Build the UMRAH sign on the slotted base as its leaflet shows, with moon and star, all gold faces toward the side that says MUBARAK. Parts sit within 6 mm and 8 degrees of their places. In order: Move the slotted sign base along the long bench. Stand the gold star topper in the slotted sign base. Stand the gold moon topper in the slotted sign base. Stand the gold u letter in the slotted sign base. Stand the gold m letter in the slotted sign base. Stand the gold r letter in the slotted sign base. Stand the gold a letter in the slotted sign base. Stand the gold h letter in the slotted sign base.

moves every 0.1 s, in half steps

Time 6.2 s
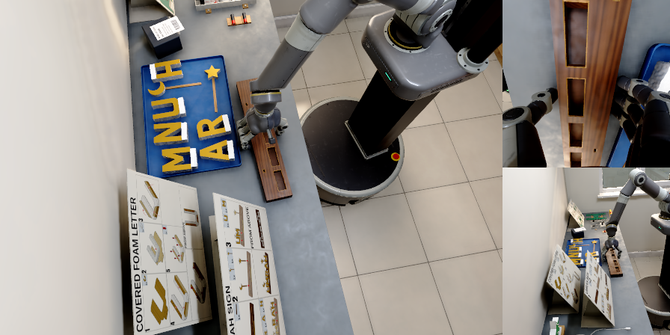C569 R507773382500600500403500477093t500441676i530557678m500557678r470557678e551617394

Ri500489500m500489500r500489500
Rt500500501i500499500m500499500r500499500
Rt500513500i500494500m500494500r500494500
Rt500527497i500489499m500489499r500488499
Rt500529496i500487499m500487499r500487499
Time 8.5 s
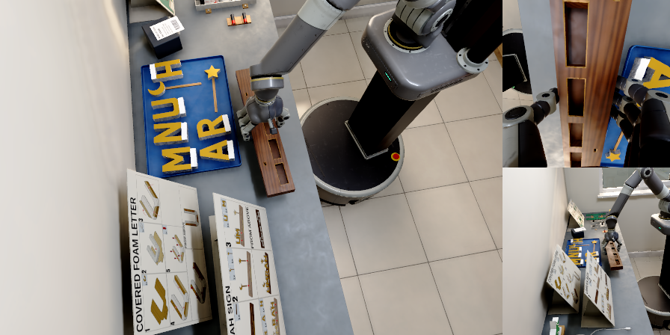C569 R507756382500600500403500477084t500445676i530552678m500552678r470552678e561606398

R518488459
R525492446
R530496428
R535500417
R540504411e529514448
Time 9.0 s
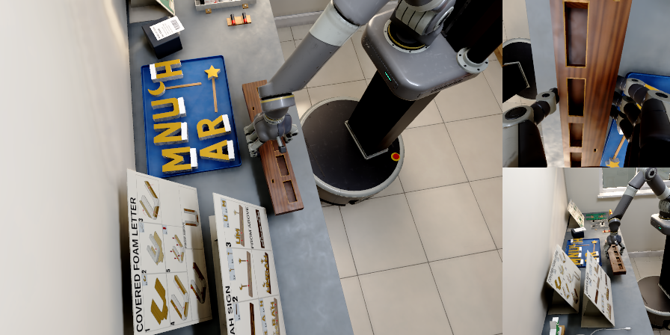C569 R514755364500600500403500477084t500445676i530552678m500552678r470552678e567606390

R542506409
R540504407498502502500
R538504409
R538504409
R540504407500500502500
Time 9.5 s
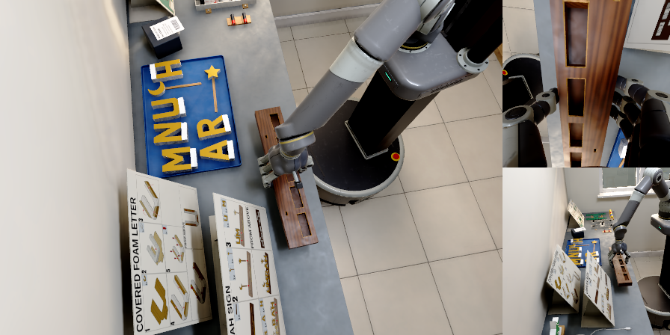C569 R525758339500600500402500479084t500445676i530552678m500552678r470552678e575612376

R540502407
R540498409500502500500
R538498409
R540498409498502500500
R542496409498502500500
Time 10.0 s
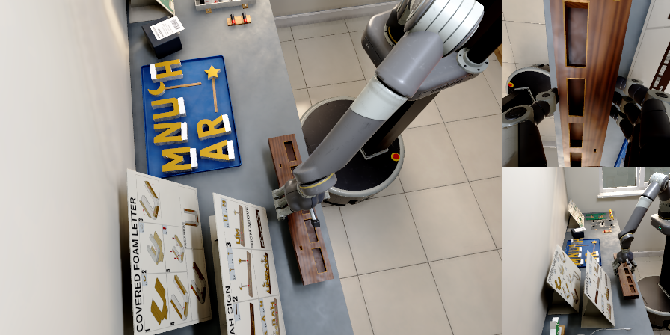C569 R534760316499600501402500480084t500445676i530552678m500552678r470552678e583620363

R540494409498502500500
R538496415498502500500
R535498425500502500500
R527502440
R520504454
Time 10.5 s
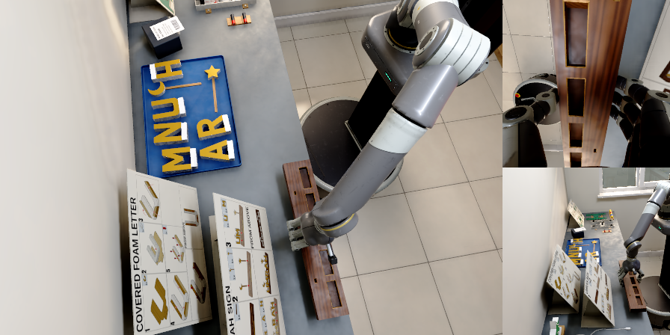C569 R545760292500600501402500482084t500445676i530552678m500552678r470552678e590630354

R513508471
R507510485
R503504494
R500496500498500500500
hold
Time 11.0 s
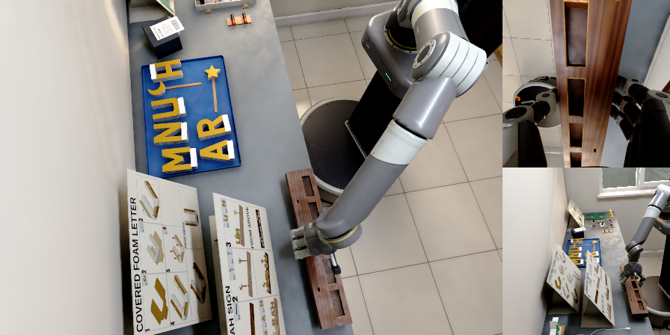C569 R547763286500600501402500482084t500445676i530552678m500552678r470552678e590634351

R500494502
hold
R500500500
R500506500500502500500
R500510502
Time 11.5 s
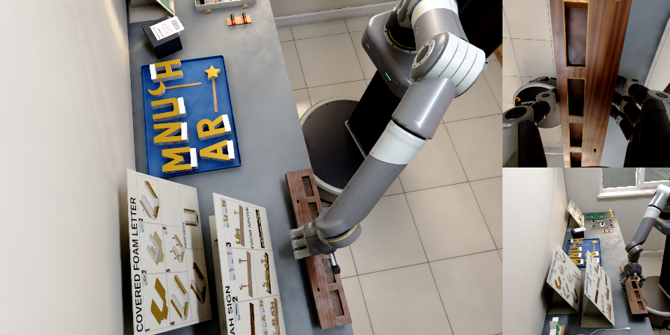C569 R547765286500600500401500483084t500445676i530552678m500552678r470552678e590634351

R500508502
R502508502
R502508502
R500510500
R500508500
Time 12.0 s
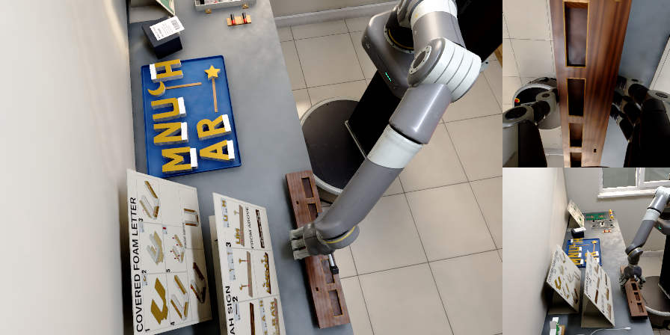C569 R547769286500600501401500483084t500445676i530552678m500552678r470552678e589637350

R500508500
R500508500
R500508500
R500506500
R502504500
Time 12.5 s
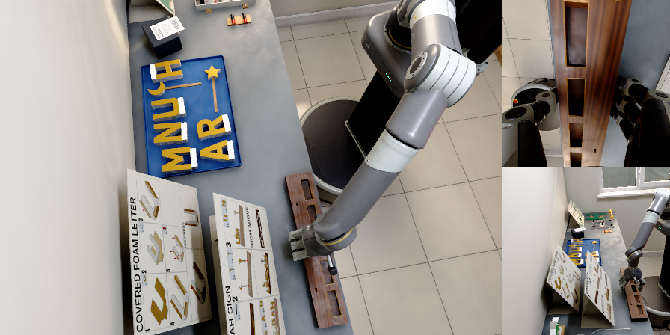C569 R547773286500600501401500483084t500445676i530552678m500552678r470552678e589640349

R502500502
R500498502
R500496502
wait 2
R500500502t500517498i500490499m500490499r500490499
R500498502t500499500i500499500m500499500r500499500
Rt500499500i500502500m500502500r500502500
R502498502t500498500i500503500m500503500r500503500
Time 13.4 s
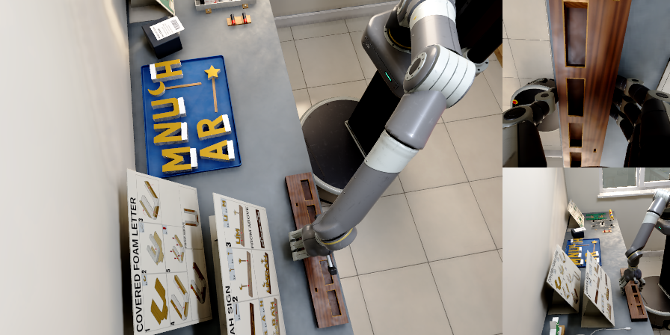C569 R547773286500600500401500483087t500442676i530553678m500553678r470553678e589640349

Rt500497500i500504500m500504500r500504500
Rt500494500i500507500m500507500r500507500
hold
Rt500497500
hold
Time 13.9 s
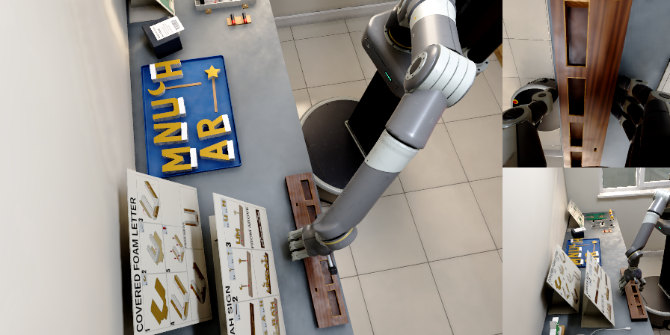C569 R548773286500600500401500483100t500437676i530560678m500560678r470561678e589640349

hold
R500498500
R500496500
R500490500
R500480500
R502462500
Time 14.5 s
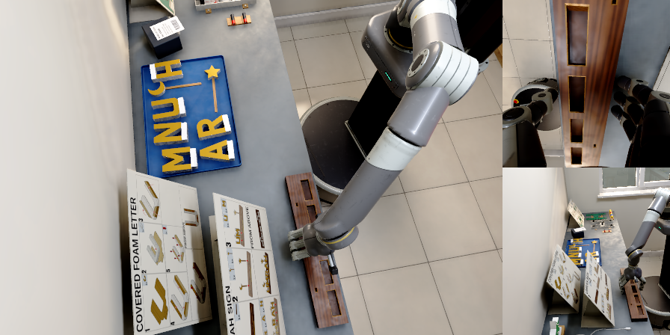C569 R548770286500600500401500483100t500437676i530560678m500560678r470561678e589638349

R506446503
R518432504
R532426507
R536430507
R532438507
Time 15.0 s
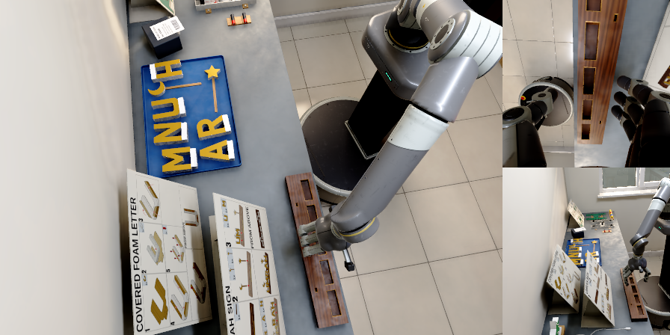C569 R554751287500600500401499483100t500437676i530560678m500560678r470561678e595625355

R526454504
R518470504e519482510
R510486501e512494503
Re504500500
hold
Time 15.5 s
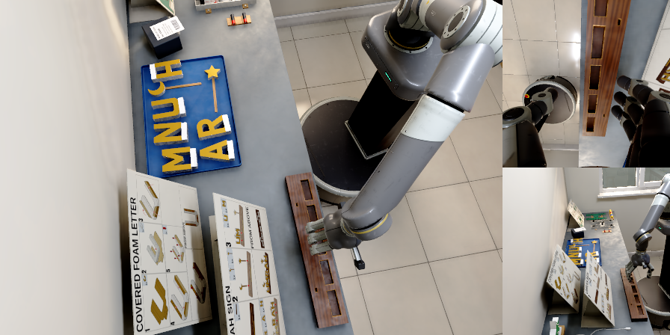C569 R558746288500600500401500483100t500437676i530560678m500560678r470561678e599620358

hold
hold
Rt500495501i500510500m500505501r500510500
Rt500488503i500526498m500514502r500526498
Rt500478502i500552487m500524501r500552487
Rt500475499i500549483m500524499r500548483
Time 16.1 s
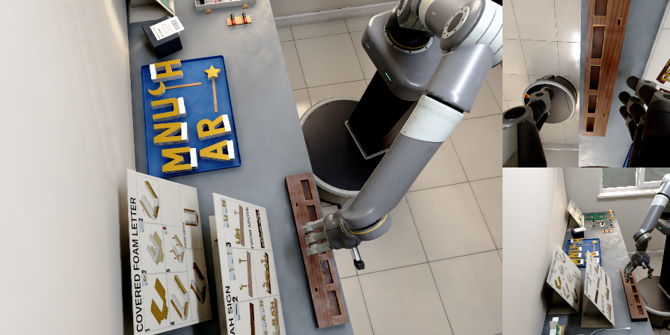C569 R558746288500600500401500483116t500430678i530577678m500570680r470577678e599620358

Rt500481498i500532486m500516498r500531485
Rt500490498i500514490r500514490
Rt500495498i500509492r500509494
Rt500498499
R500498502t500503500i500505496m500496500r500505496
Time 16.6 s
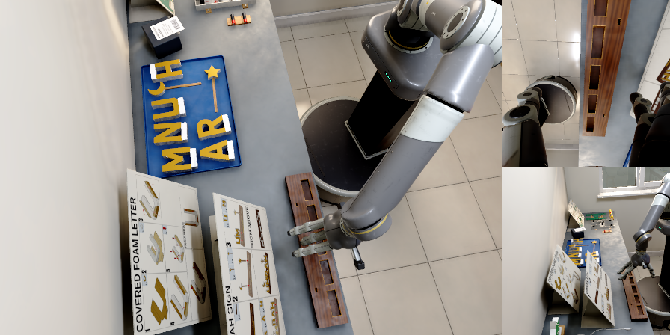C569 R558746288500600500401500483152t500408676i530622658m500590678r470623659e599620358

R497490508500504500500t500512500m500489500
R494482518500508500500m500489500
R483482535500514500500t500510499m500490499
R469486554500522500500t500507499m500490499
R456492572502534498500t500507499m500489499
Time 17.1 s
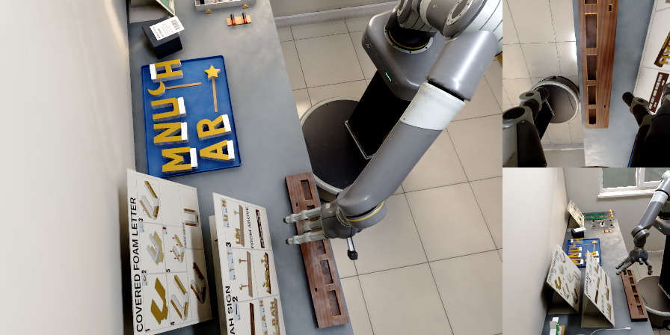C569 R554742295500600500400500494130t500422676i530625657m500575678r470625657e599615362

R446496584502544498500t500506500m500488500
R444500587502550500500t500507500m500487500
R444502587502556500500t500507500m500487500
R444502589502560498500t500508500m500488500
R444502589504564498500t500508500m500487500
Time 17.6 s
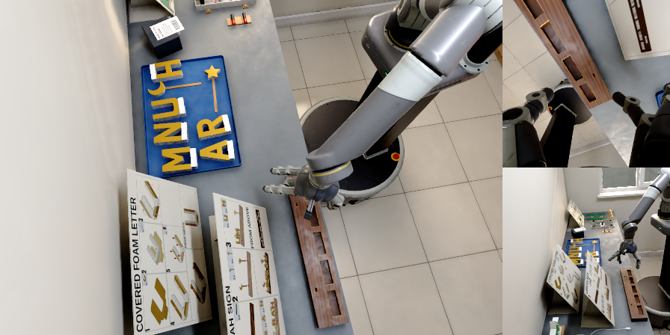C569 R539742319501600501410501543102t500431676i530625657m500556678r470625657e594609369

R444502589504568500500t500509500m500488500
R444502589504568500500t500509500m500488500
R444502589506570501500t500510500m500488500
R444500591506572501500t500510500m500488500e490506495
R446500590504574502500t500510500m500490500e488508495
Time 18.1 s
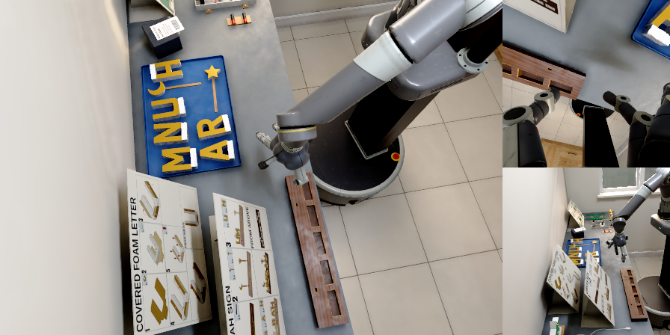C569 R525743342503600503451498587075t500442676i530625657m500540678r470625657e590609370

R448500590504574502500t500509500m500495500e482508498
R446498592506574503500t500511500m500497500e478510498
R446498592506572503500t500512500e476512498
R446498592504570504500t500512500e472514498
R448496592504568504500t500503500
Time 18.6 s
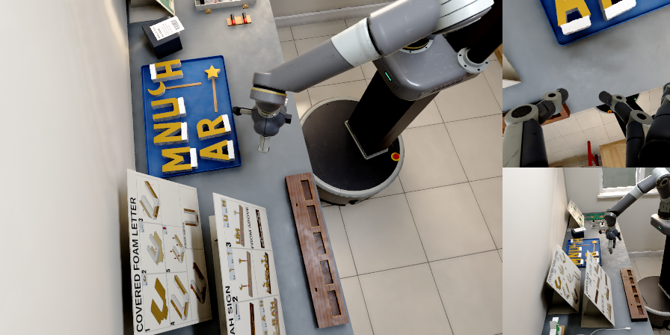C569 R509742370504600504528495596051t500458676i530625657m500533678r470625657e583612370

R448494592504566504500t500506498i500497502m500488497r500497503
R448496590502564504500t500504499i500501500m500499500r500500501
R446496588502560502500t500507499i500499501m500493499r500498501
R448496586502554502500t500514498i500496504m500486496r500496503
R453496580504546502500t500500501i500501500m500502501r500501499
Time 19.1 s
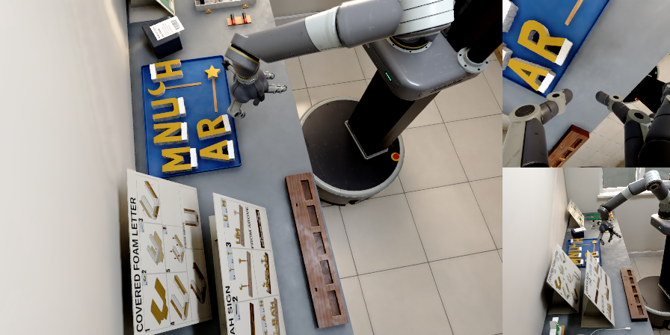C569 R494741395504600504577494563035t500466675i530623658m500524676r470620661e572618371

R459496573504538502500t500500501m500508502r500503497
R462498563502530502500t500496501r500507494
R465500555500524502500i500502498
R472504550502520502500
R476506542502516502500
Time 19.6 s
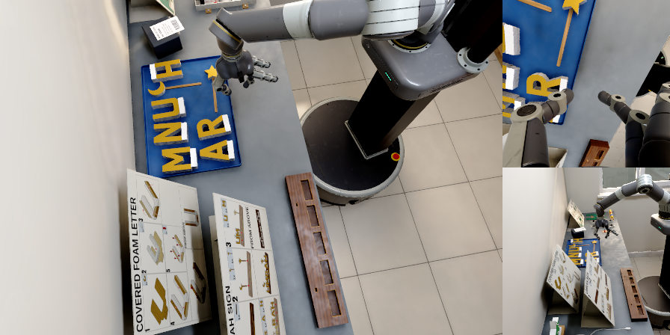C569 R484741412504600505592495538042t500466676i530623659m500531678r470624658e561624375

R481508532
R484508525500502500500
R488508517
R493508511
hold
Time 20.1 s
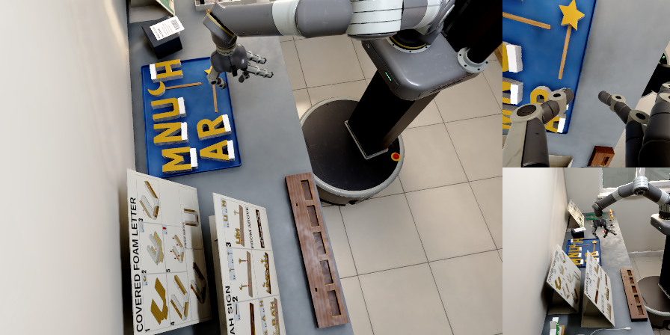C569 R480743418504600505594494534043t500466676i530623659m500532678r470624657e555627378

R500500502
hold
hold
B501500499
B506500490
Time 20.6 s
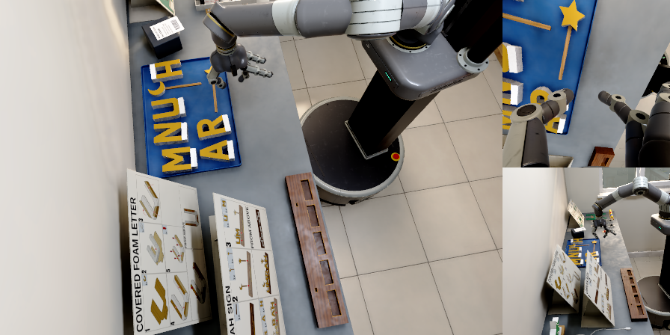C569 R480743419504600505594495535043t500466676i530623659m500532678r470624657e555627378

B517500473
B527499456
R494504502 B533498445
B535498443
B532499450
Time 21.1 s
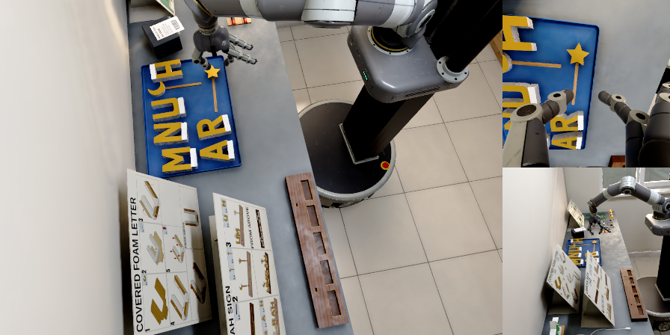C569 R465743440505600504598495518043t500466676i530623659m500532678r470625657e532627386

B524499462
B513500478
hold
R504496497
hold
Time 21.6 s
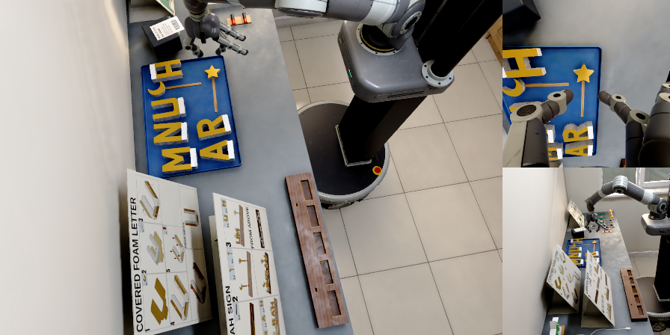C569 R459743449505600504599495511043t500466676i530623659m500532678r470625657e522627391

hold
hold
hold
R500502500
R500510500e500510500
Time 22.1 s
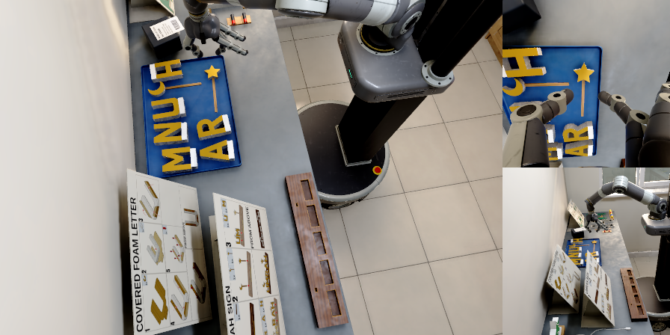C569 R459743449505600504599495511043t500466676i530623659m500532678r470625657e522627391

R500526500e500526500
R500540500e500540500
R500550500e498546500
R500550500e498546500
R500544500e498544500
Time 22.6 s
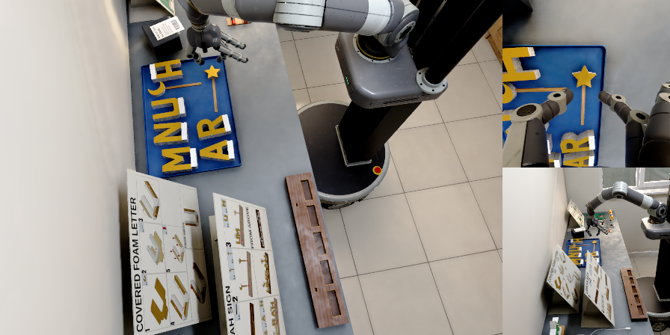C569 R459755449505600504599495511043t500466676i530623659m500532678r470625657e522637391

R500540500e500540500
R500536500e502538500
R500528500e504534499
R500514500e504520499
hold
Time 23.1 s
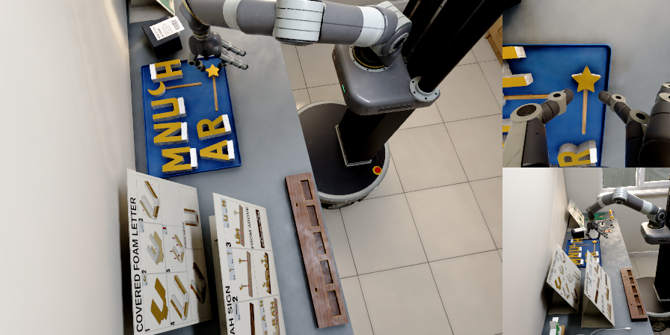C569 R459763449505600504599495511043t500466676i530623659m500532678r470625657e522646391

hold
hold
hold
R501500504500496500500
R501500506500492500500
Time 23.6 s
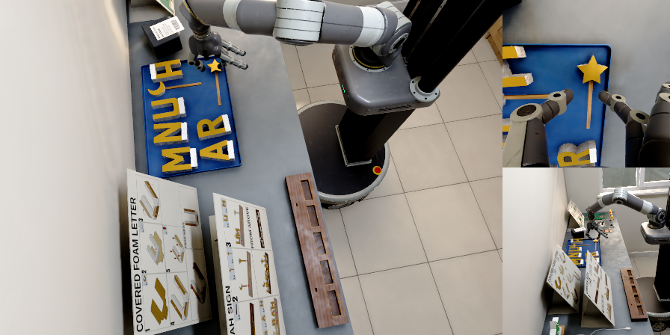C569 R459763449505600504599495513043t500466676i530623659m500532678r470625657e522646391

R501500508500486500500
R502502512500480500500
R502502516500474500500
R503502518500470500500
R503502518500468500500
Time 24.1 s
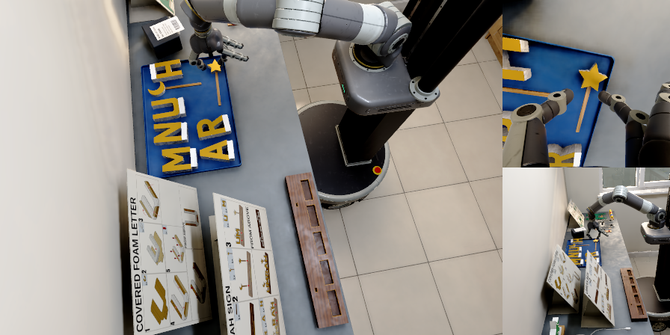C569 R459763452504600505595495530043t500466676i530623659m500532678r470625657e522644395

R503502518500468500500
R503502518500470500500
R503502518500472500500
R502502516500474500500
R502502512500478502500
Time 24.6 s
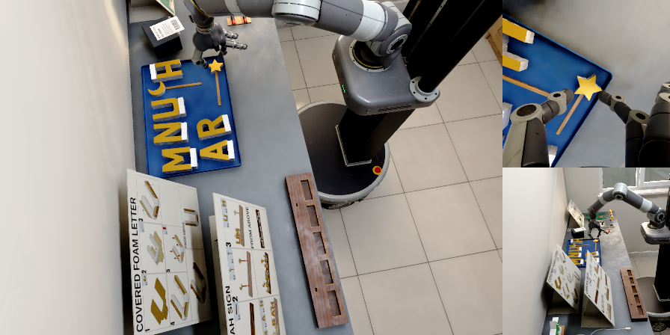C569 R460764458503600506581494559043t500466676i530623659m500532678r470625657e522641401

R502500510500482502500
R501500508500486500500
R501502506500490500500
R501502504500494500500
R500500502
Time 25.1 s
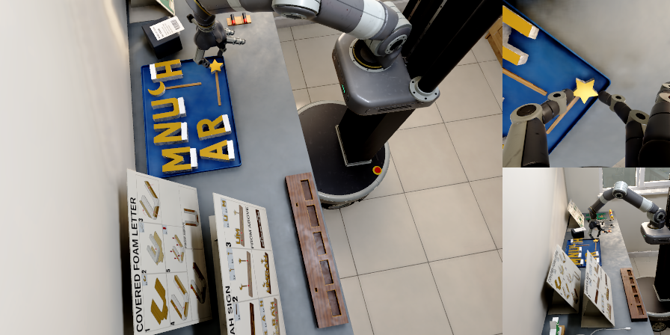C569 R460764459501600506573495568043t500466676i530623659m500532678r470625657e522639404

hold
hold
hold
R500504500
R500510500
R500514500
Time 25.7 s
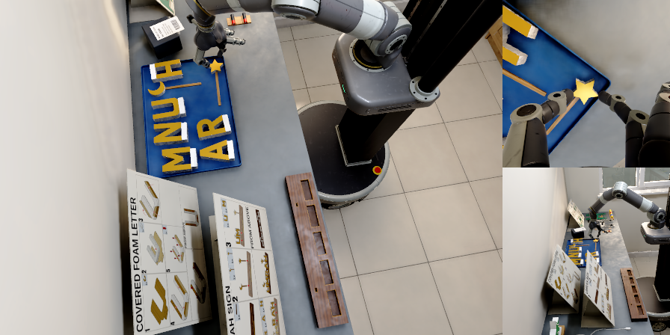C569 R460765460501600506573495568043t500466676i530623659m500532678r470625657e521640404

R500514500
R500514500
R500512500
R500512500502500500500
R502514500
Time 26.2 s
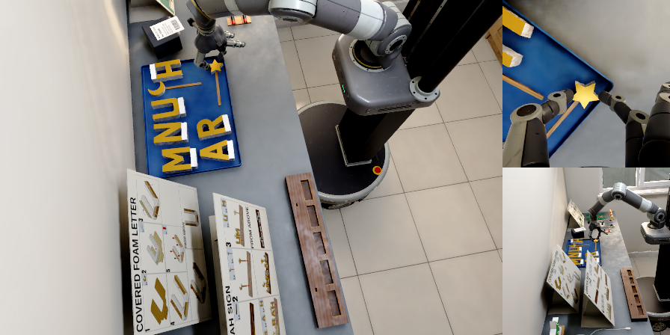C569 R460769460501600506573495568043t500466676i530623659m500532678r470625657e520642404

R500514500
R500514502
R500512500
R500510500
R500508500
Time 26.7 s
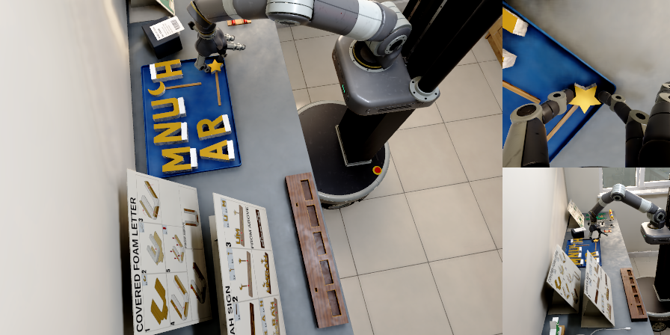C569 R460773460502600507573494568043t500466676i530623659m500532678r470625657e518644404

R500506500
hold
Rt500500501
hold
Rt500504501i500502498m500495500
Rt500505500
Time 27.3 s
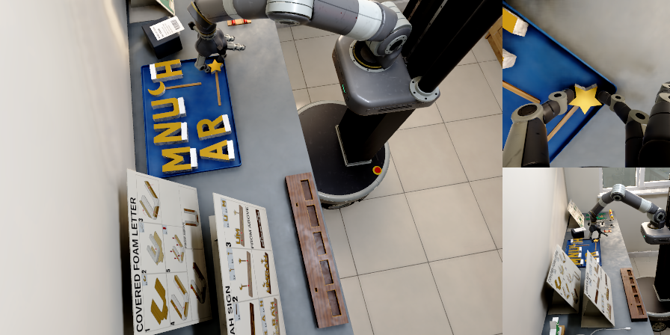C569 R460773459501600506573495568041t500467676i530623659m500531678r470625657e518644404

Rt500505500m500495500
Rt500506500m500495500
Rt500505500m500495500
Rt500502500m500499500
Rt500503499i500501499m500495498r500499501
Ri500498501r500496503
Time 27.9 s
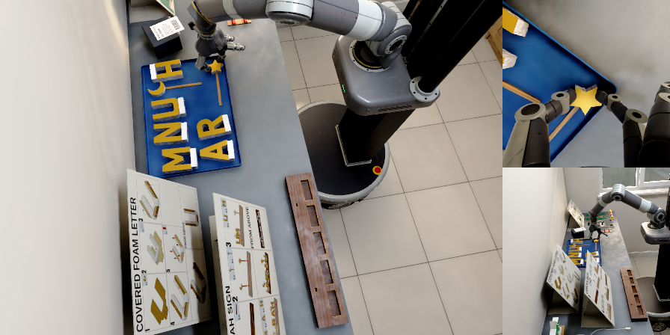C569 R460773459501600506573495568032t500471676i530622659m500526679r470625657e518644404

R498504502t500504499i500497502m500494498r500495505
R493502505i500497502m500495499r500495504
R485502508r500493505
R481502509i500502498r500494505
R483504507r500494505
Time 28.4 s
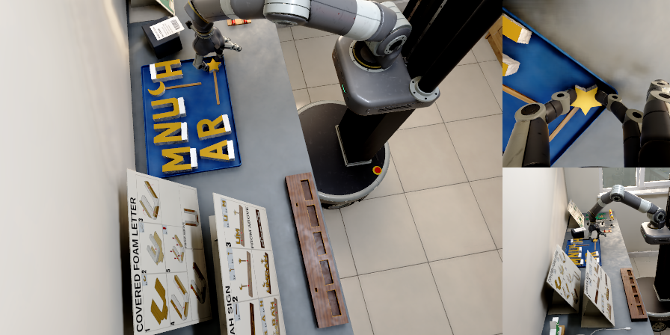C569 R457773461501600506573495568030t500472676i530612667m500525678r470616664e517645405

R485504506r500495503
R490504503r500499500
hold
Rr500499500
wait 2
Rt500501500i500503498m500497499r500501500
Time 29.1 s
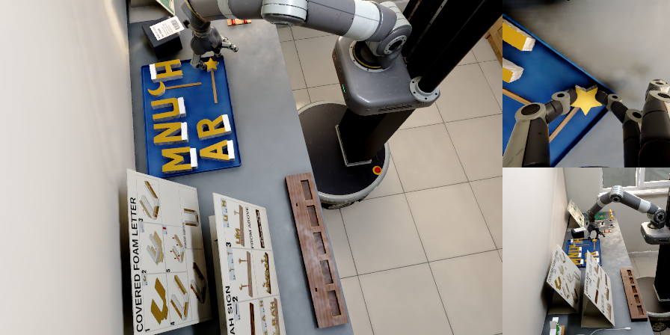C569 R455773462501600506573495568030t500472676i530611668m500526678r470610667e516647406

Rt500501500i500501500m500499500r500502499
Rt500498500m500501500
Rt500497500m500503500
Rt500495500i500498501m500504500
Rt500494501i500497502m500504500
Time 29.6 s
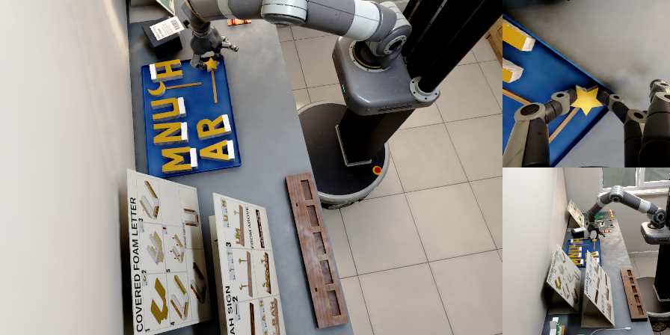C569 R455773462501600507573494568034t500472675i530611668m500529678r470612666e516647406

Rt500493501i500497502
Rt500493501
Rt500493501i500499501
hold
R500498498t500493501i500509494m500501500r500506496
R500488498i500511492r500509493
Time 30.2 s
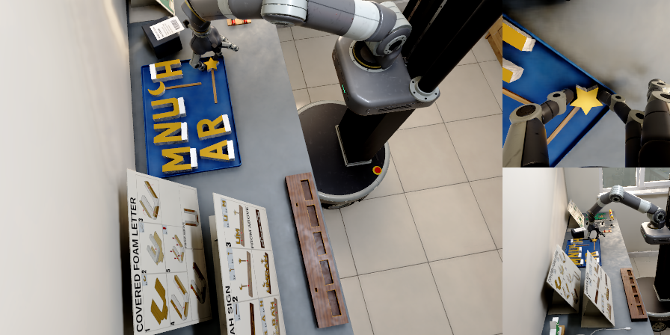C569 R455773462502600507573494568045t500464676i530612668m500532679r470615665e516646406

R500474498500502500500t500496501i500509493r500510493
R500460498500506500500t500502500i500508494r500507494
R502466498500514500500i500505496
R501482496500524500500t500504500r500502498
R501494494500532500500i500505496
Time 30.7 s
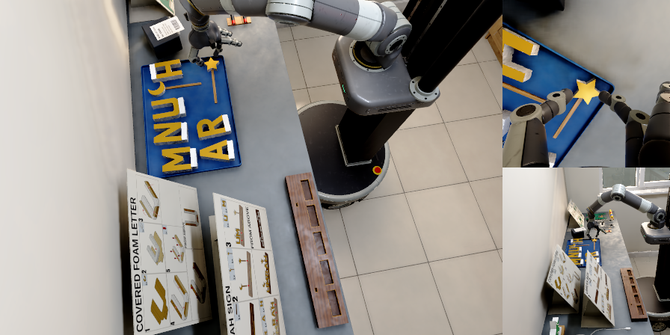C569 R455766461502600506582495557044t500465676i530622660m500532679r470624658e518644404

R503498491500536500500r500501499
R505496493500536500500
R505496491500534500500i500502498
R503496493500532500500
R503498493500528500500
